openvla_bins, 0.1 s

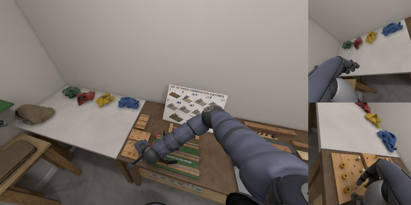R -88 314 694, -4 70 71, -56 -61 57, 8, tips 15 30 124, 15 63 125, 7 43 73, -10 40 65, -21 39 59. L -436 101 285, 0 74 68, 24 66 -71, 96, tips 15 12 123, 21 -106 124, 4 -106 125, -13 -107 122, -28 -104 102. Base. Camera 746, 0 -74 -68

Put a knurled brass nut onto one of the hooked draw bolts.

128 128 128 128 128 128 26 128 128 128 128 128 128 128 128 128 128 128 128 128 128 128 128 128 128 128 128 128 255 128 128 128 128 128 128 128 128 128 128 128 128 128 128 128 128 128 128
